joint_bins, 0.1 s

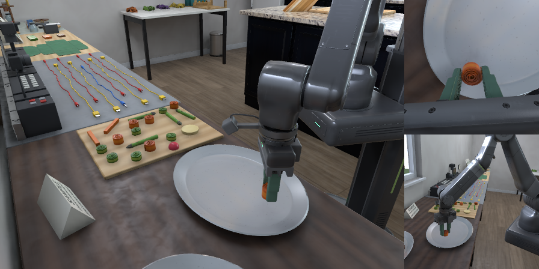R joints -51 49 88 -1 43 61, 431 347 68, 0 0 -100, -18 -98 0, 31. Torso joints 452. Camera 631 793 461, -12 -87 -49, -99 15 -2

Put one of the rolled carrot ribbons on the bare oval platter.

127 133 128 128 124 129 67 128
